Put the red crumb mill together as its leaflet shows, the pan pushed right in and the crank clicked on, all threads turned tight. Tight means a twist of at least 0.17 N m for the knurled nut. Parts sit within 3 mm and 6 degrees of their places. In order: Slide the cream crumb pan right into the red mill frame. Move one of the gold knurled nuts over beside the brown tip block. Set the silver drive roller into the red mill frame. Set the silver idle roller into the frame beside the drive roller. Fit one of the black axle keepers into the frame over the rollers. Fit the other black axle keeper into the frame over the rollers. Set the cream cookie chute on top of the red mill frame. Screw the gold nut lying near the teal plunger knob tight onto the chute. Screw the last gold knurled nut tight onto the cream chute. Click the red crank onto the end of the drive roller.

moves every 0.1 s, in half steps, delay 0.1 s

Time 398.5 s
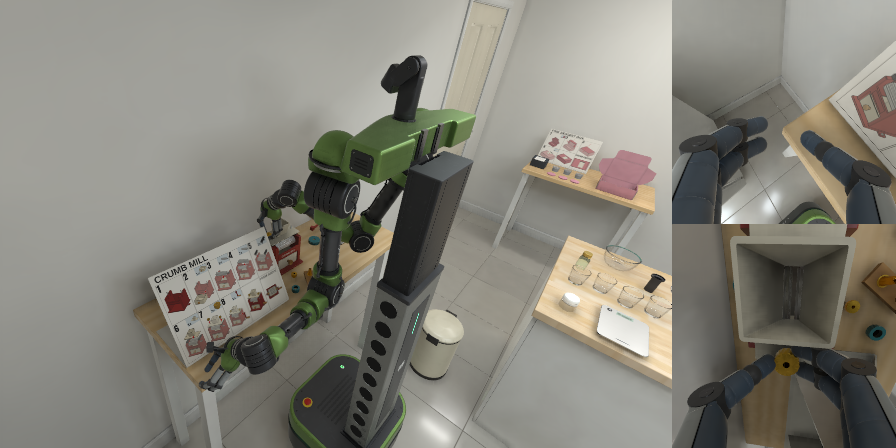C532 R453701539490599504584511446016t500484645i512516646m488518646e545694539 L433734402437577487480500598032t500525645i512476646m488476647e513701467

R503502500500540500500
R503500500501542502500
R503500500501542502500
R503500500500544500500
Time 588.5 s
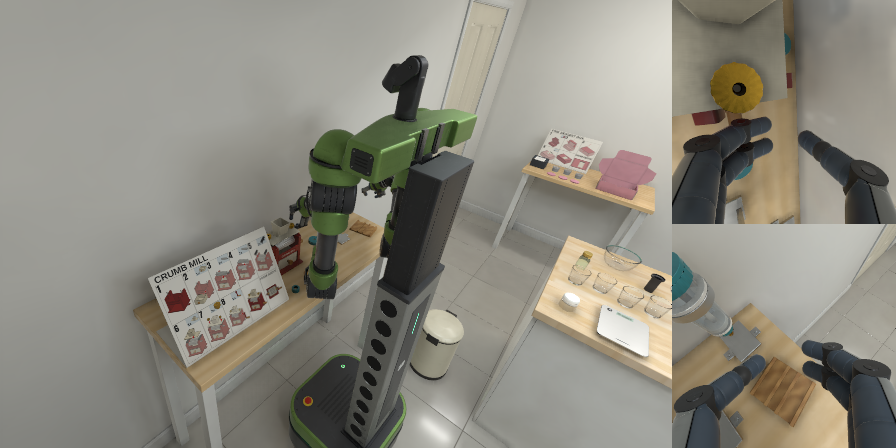C532 R565697640489577563599501517036t500473645i512526646m488526646e579701536 L474710579461588528443453567030t500525645i512477646m488479646e509701472

hold
L500496497
L502488499
L502476499
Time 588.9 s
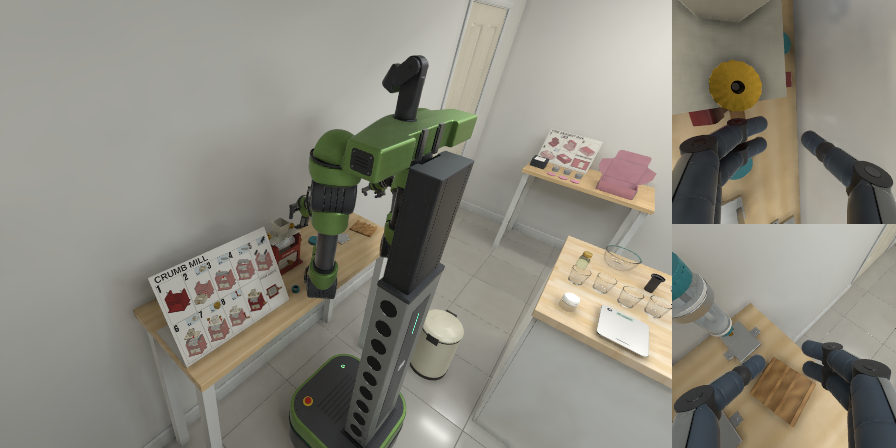C532 R565697640489577563599501517036t500473645i512526646m488526646e579701536 L474709580461588528443453567033t500526645i512475647m488476646e509701472

L506462498499498498500
L510456497496496498500
L520476490485492496500
L528500481475488493500
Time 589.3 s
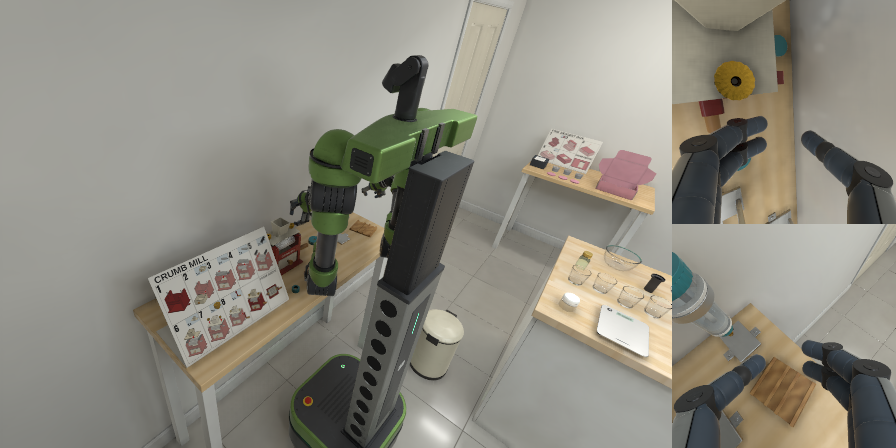C532 R565697640489577563599501517036t500473645i512526646m488526646e579701536 L476703580461588526441455567034t500526645i512475647m488476646e509700475

L538524474466484491500
L541534472460482490500
L542538469460482490500
L542538469460482490500
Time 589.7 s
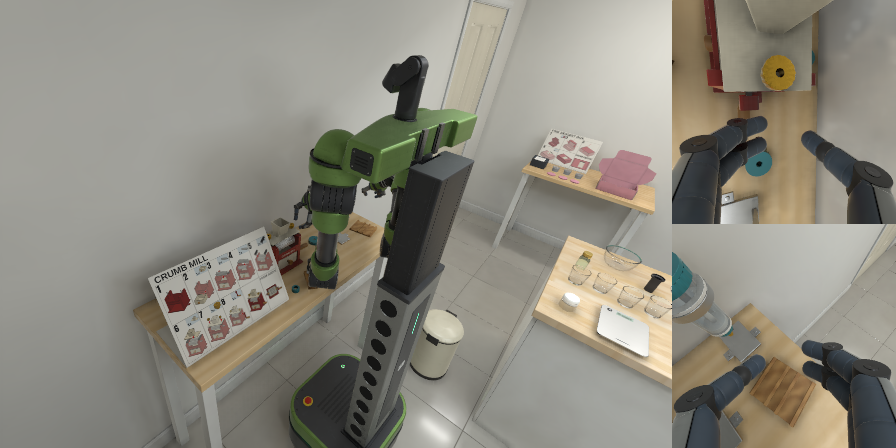C532 R565697640489577563599501517036t500473645i512526646m488526646e579701536 L483709574464593500432474569034t500526645i512475647m488476646e510698485

L539538469460482490500
L537538470460484490500
L526530468466486491500
L515522466475488493500
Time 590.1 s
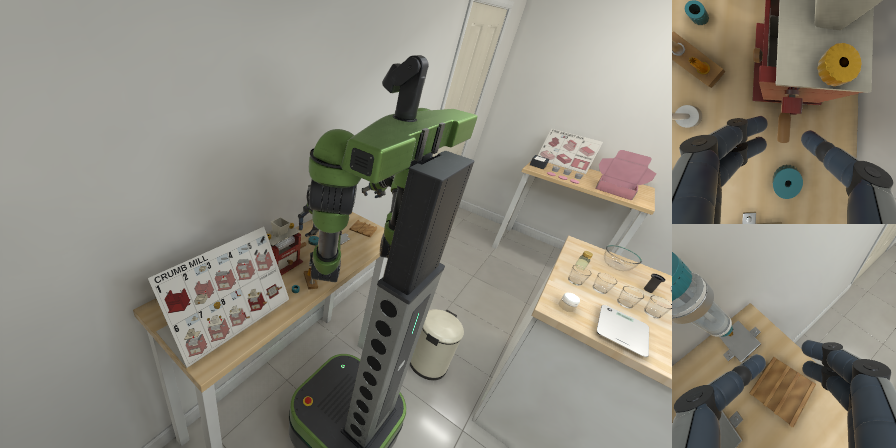C532 R565697640489577563599501517036t500473645i512526646m488526646e579701536 L489715569470593477425492566034t500526645i512475647m488476646e512697490

L502512469485494496500
L491506472
L487502475
L483500478
